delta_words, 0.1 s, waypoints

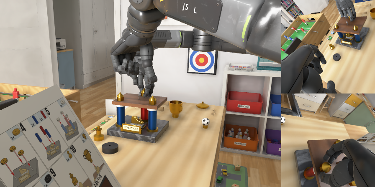R 15 240 946, -1 100 -1, 43 0 -91, 29, tips 15 25 124, 24 69 125, 6 69 125, -10 41 66, -22 39 59. L 1 125 579, 12 99 8, 53 0 -85, 28, tips 16 -17 107, 16 -76 108, 6 -44 74, -10 -40 66, -21 -39 60. Base. Camera 1125, 0 25 97, 100 0 0

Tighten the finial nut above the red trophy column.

R left 1 down 1 away 1 tipaway 1 ccw 17 close 1t500500500i500500500m500500500r500500500l500500500 L right 0 close 1t500501500i500500500m500500500r500500500l500500500 B500500500
